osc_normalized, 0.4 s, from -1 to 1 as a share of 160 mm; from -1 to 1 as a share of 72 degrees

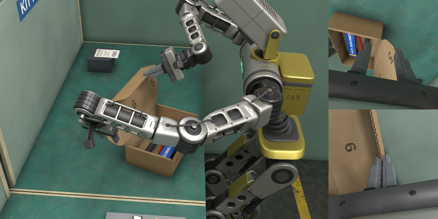R 446 53 277, 89 10 -44, 45 -14 88, 2. L 531 320 204, -15 -42 -90, 95 -30 -2, 40. Base. Camera 285 1234 1028, 6 -79 -60, -99 -10 3

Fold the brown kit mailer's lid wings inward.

[-0.186, 0.057, 0.042, 0.002, -0.004, 0.004, 1.00, 0.000, 0.000, 0.000, 0.000, 0.000, 0.000, 0.27, 0.000, 0.000, 0.000]
